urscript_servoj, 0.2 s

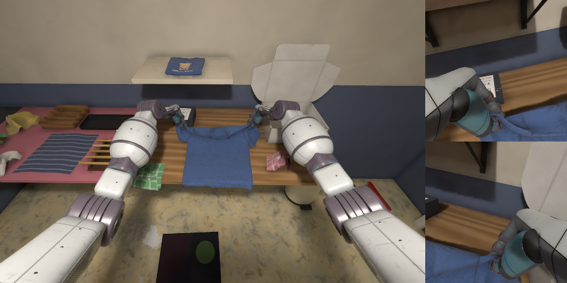R joints 63 20 -27 57 45 -50 15, 967 -203 874, 10 39 -92, 99 -4 9, 0, tips 21 46 154, 29 65 155, 6 60 154. L joints 60 12 -17 59 34 -54 13, 966 155 876, 10 -38 -92, -99 -4 -9, 0, tips 18 -46 154, 31 -61 154, 6 -63 153. Torso joints 525. Base. Head 0 43. Camera 164 0 1505, 73 0 -68, 0 -100 0
servoj([1.0926, 0.3454, -0.4633, 0.9920, 0.7840, -0.8678, 0.2564]) # right
rq_move(255) # right
set_thumb([0.021, 0.046, 0.154]) # right
set_index([0.029, 0.065, 0.155]) # right
set_middle([0.006, 0.060, 0.154]) # right
servoj([1.0503, 0.2095, -0.2914, 1.0222, 0.5895, -0.9374, 0.2350]) # left
rq_move(255) # left
set_thumb([0.018, -0.046, 0.154]) # left
set_index([0.031, -0.061, 0.154]) # left
set_middle([0.006, -0.063, 0.153]) # left
set_torso([0.525])
set_base([0.000, 0.000, 0.0000])
set_head([-0.0008, 0.7521])

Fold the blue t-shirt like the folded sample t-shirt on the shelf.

set_thumb([0.023, 0.064, 0.148]) # right
set_index([0.029, 0.053, 0.151]) # right
set_middle([0.006, 0.056, 0.152]) # right
set_thumb([0.023, -0.066, 0.148]) # left
set_index([0.029, -0.051, 0.150]) # left
set_middle([0.007, -0.060, 0.152]) # left
set_base([0.000, 0.000, -0.0001])
set_head([-0.0031, 0.7521])
